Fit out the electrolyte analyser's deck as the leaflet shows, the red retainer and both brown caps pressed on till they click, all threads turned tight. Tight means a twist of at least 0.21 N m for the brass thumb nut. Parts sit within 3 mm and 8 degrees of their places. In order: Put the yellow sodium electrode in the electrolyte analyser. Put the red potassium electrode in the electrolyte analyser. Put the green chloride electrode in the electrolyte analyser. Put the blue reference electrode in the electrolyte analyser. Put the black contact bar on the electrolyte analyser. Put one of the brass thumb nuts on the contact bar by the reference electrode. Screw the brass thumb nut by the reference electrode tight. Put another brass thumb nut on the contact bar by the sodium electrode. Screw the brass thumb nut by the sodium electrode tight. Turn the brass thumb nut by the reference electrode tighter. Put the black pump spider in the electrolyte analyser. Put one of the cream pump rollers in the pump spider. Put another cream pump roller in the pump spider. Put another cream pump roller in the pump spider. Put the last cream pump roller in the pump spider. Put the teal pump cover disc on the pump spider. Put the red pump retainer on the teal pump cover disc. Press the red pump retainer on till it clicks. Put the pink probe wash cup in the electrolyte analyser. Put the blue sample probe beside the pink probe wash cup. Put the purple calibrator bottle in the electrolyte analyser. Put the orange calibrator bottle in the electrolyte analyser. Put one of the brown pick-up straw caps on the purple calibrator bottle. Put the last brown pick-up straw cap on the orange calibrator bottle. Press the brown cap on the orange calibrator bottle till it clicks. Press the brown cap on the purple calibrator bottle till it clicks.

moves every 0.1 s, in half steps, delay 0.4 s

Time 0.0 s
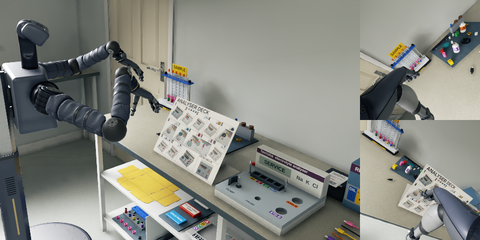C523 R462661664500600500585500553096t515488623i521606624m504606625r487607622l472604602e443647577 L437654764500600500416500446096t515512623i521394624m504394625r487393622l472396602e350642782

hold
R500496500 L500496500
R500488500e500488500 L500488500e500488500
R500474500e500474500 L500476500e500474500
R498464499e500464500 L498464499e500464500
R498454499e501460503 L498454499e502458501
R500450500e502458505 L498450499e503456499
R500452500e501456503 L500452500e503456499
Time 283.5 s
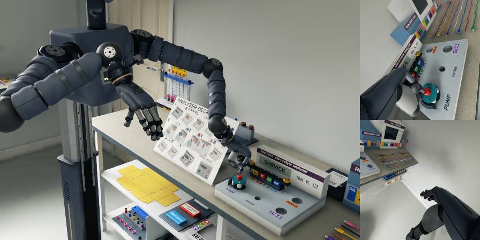C523 R479606492500600500582500443096t515488623i521606624m504606625r487607622l472604602e391592477 L567689582499600500400499497000t521456580i517451625m506456574r490460567l478462560e539604654

hold
hold
Lt500500502i499495502m500500501
Lt499500515i498480505m500500512
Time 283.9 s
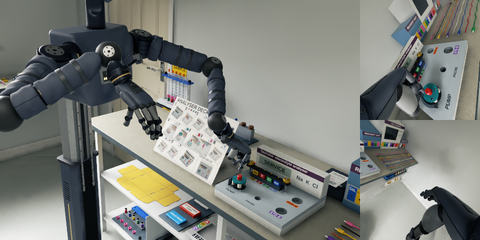C523 R478606493500600500583500444096t515488623i521606624m504606625r487607622l472604602e391592477 L567688582500600500400500497000t521456580i517452624m506456574r490460567l478462560e539603654

Lt497516537i500461505m499487534
Lt495545541i502453501m499456547l501500500
Lt495554525i506465497m501442536
Lt497539507i504476495m501454516
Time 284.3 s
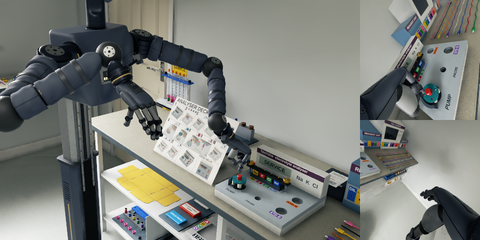C523 R478606493500600500583500444096t515488623i521606624m504606625r487607622l472604602e391592477 L567688582500600500400500497000t521456581i517452624m506456575r490460567l478462560e539603654

Lt499518498i505487496m501475501
Lt499506498
Lt500503499
L501494504500498500500t500490501i501504500m500507500
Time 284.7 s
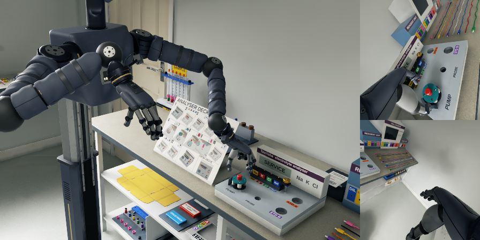C523 R478606493500600500583500444096t515488623i521606624m504606625r487607622l472604602e391592477 L567688582500600500400500497079t516501625i520405627m506409626r490460567l478461560e539603654

L506478518500496500500t500482502i500509500m500513501
L512458536500490500500i500508499m500513500
L515438553500486500500t500488500m500512500e505464547
L518424567500482500500t500489500i500507499m500512500e504452559
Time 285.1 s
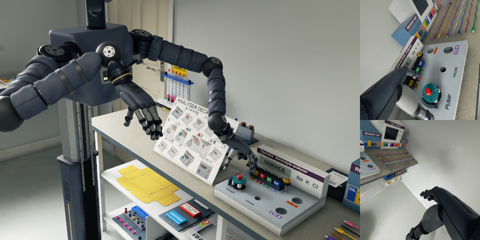C523 R478606493500600500583500444096t515488623i521606624m504606625r487607622l472604602e391592477 L567688582500600500400500497096t515512623i524399626m506394625r490460566l478462560e539603654

L522410578500476500500t500495500i500512500m500512500e497452567
L520404584500472500500t500496500i500512500m500505500e492452572
L520400585502472500500t500497500i500505500m500505500e488450573
L519402589502470500500i500503500e482456570
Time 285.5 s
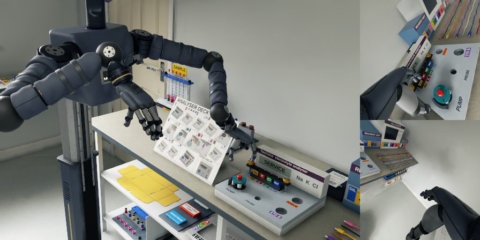C523 R478606493500600500583500444096t515488623i521606624m504606625r487607622l472604602e391592477 L570677591500600500401500489068t515492625i523409625m506411625r490460566l479462560e540599661

L518406593500464500500t500500499m500501500
L514422599500460502500t500495499i500505499m500503499r500500498l500499499
L512454608501454502500t500499500i500501500m500501500r500500499l500499500
L510486616502450500500i500499500
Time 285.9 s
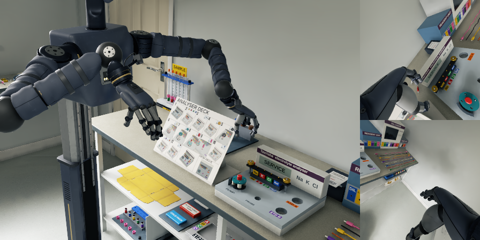C523 R478606493500600500583500444096t515488623i521606624m504606625r487607622l472604602e391592477 L574657609500600500405500469051t515486625i523420625m506420625r490460566l479462560e538588676

L505518617502448500500r500500501
L501534612500446500500
L495542608500446500500
L492540605502448500500e475498535
